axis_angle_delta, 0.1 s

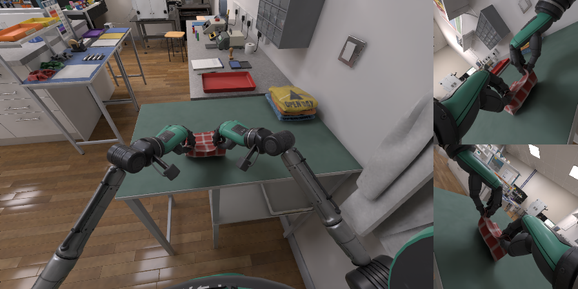R 492 -78 994, 35 27 -90, 70 55 45, 0, tips 16 43 123, 22 55 126, 4 54 124, -13 49 122, -28 51 109. L 490 23 998, 35 -28 -89, -69 56 -45, 0, tips 16 -42 123, 22 -57 125, 5 -56 125, -13 -51 122, -28 -54 109. Base. Head -8 45. Camera 92 -11 1422, 68 -10 -73, -14 -99 0

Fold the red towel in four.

right position: 1.5 0.0 0.3; rotation: -0.62 0.73 0.29 3.6; thumb: 0.3 2.2 -1.1; index: -0.3 -1.6 -0.6; middle: 0.1 -0.5 -0.2; ring: 0.0 0.0 0.0; little: 0.0 0.0 0.0
left position: 1.4 0.1 0.2; rotation: 0.65 0.73 -0.20 3.7; thumb: 0.2 -2.3 -1.1; index: -0.1 1.3 -0.6; middle: 0.0 0.9 -0.4; ring: 0.0 0.0 0.0
base: 0.0 0.0 0.0
